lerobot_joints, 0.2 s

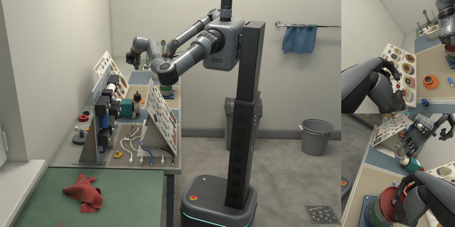R joints 63 79 -86 116 113 -33 -52, 467 -176 128, -1 3 -100, 14 99 3, 1, tips 17 34 108, 25 57 110, 6 45 64, -13 42 57. L joints 26 64 -30 129 57 -57 19, 539 137 284, 12 -10 -99, -75 65 -15, 11, tips 17 -27 108, 26 -66 110, 6 -43 75, -13 -40 66. Torso joints 752. Base. Camera -446 2035 949, 34 -85 -41, -93 -37 1
{"right_j1.pos": 62.5, "right_j2.pos": 78.6, "right_j3.pos": -86.3, "right_j4.pos": 116.4, "right_j5.pos": 113.4, "right_j6.pos": -33.4, "right_j7.pos": -52.4, "right_grip.pos": 1, "right_thumb_x.pos": 16.7, "right_thumb_y.pos": 33.6, "right_thumb_z.pos": 107.6, "right_index_x.pos": 24.8, "right_index_y.pos": 56.7, "right_index_z.pos": 109.9, "right_middle_x.pos": 5.6, "right_middle_y.pos": 45.1, "right_middle_z.pos": 64.0, "right_ring_x.pos": -13.5, "right_ring_y.pos": 42.1, "right_ring_z.pos": 56.8, "left_j1.pos": 26.2, "left_j2.pos": 64.4, "left_j3.pos": -30.3, "left_j4.pos": 129.3, "left_j5.pos": 57.2, "left_j6.pos": -57.2, "left_j7.pos": 18.9, "left_grip.pos": 12, "left_thumb_x.pos": 17.3, "left_thumb_y.pos": -26.9, "left_thumb_z.pos": 107.8, "left_index_x.pos": 25.7, "left_index_y.pos": -66.1, "left_index_z.pos": 109.6, "left_middle_x.pos": 5.6, "left_middle_y.pos": -43.5, "left_middle_z.pos": 74.7, "left_ring_x.pos": -13.1, "left_ring_y.pos": -40.4, "left_ring_z.pos": 66.3, "t1.pos": 752.2, "forward.pos": 0.0, "left.pos": 0.0, "turn_left.pos": 0.0}

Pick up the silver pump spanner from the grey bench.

{"right_j1.pos": 64.1, "right_j2.pos": 80.9, "right_j3.pos": -92.4, "right_j4.pos": 120.9, "right_j5.pos": 100.4, "right_j6.pos": -23.9, "right_j7.pos": -33.9, "right_grip.pos": 0, "right_thumb_x.pos": 18.1, "right_thumb_y.pos": 38.9, "right_thumb_z.pos": 105.4, "right_index_x.pos": 24.7, "right_index_y.pos": 49.1, "right_index_z.pos": 105.5, "right_middle_x.pos": 5.6, "right_middle_y.pos": 44.6, "right_middle_z.pos": 64.6, "right_ring_x.pos": -13.3, "right_ring_y.pos": 41.8, "right_ring_z.pos": 57.5, "left_j1.pos": 25.9, "left_j2.pos": 64.1, "left_j3.pos": -30.7, "left_j4.pos": 129.2, "left_j5.pos": 56.5, "left_j6.pos": -56.8, "left_j7.pos": 18.9, "left_grip.pos": 12, "left_thumb_x.pos": 17.4, "left_thumb_y.pos": -27.0, "left_thumb_z.pos": 107.8, "left_index_x.pos": 26.1, "left_index_y.pos": -66.2, "left_index_z.pos": 109.5, "left_middle_x.pos": 5.6, "left_middle_y.pos": -43.5, "left_middle_z.pos": 74.9, "left_ring_x.pos": -13.3, "left_ring_y.pos": -40.2, "left_ring_z.pos": 65.6, "t1.pos": 756.9, "forward.pos": 0.0, "left.pos": 0.0, "turn_left.pos": 0.0}
